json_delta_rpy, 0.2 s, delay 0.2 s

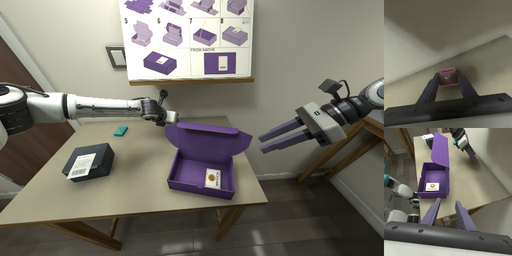R 476 -178 147, 5 66 -75, 98 -17 -9, 45. L 684 201 38, 70 -6 -72, -8 -100 0, 50. Base. Camera 154 13 459, 75 12 -65, 15 -99 0

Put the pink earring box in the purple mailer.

{"left": {"position": {"x": -22.2, "y": 18.4, "z": 21.0}, "rotation": {"roll": 0.2, "pitch": 0.2, "yaw": 0.0}, "grip": 0.35}}
